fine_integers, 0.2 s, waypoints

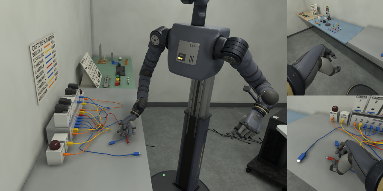R 395 -163 25, 33 46 -83, 82 -58 0, 12, tips 18 28 107, 18 66 107, 6 43 74, -10 40 66, -21 39 60. L 265 371 241, 19 -49 -85, -93 -36 0, 17, tips 15 -24 124, 15 -69 126, 6 -43 74, -9 -40 66, -21 -39 60. Base. Camera 1180 630 776, -69 -60 -40, -67 74 5
39489,-16290,2511,-24614,-12752,-7592,1189,1768,2780,10658,1767,6588,10749,617,4348,7442,-980,4041,6606,-2129,3914,5985,26517,37058,24105,22795,-15609,6426,1680,1514,-2437,12445,1513,-6886,12561,631,-4348,7414,-943,-3981,6557,-2121,-3882,5973,0,0,0

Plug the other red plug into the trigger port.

40118,-15332,1204,-24614,-12754,-7590,1187,1791,2758,10602,1757,6601,10754,682,4354,7398,-1067,4015,6632,-2088,3913,6034,26518,37055,24102,22791,-15608,6427,1702,1537,-2407,12441,1499,-6905,12559,626,-4343,7416,-947,-3980,6565,-2088,-3892,5919,-13,0,2
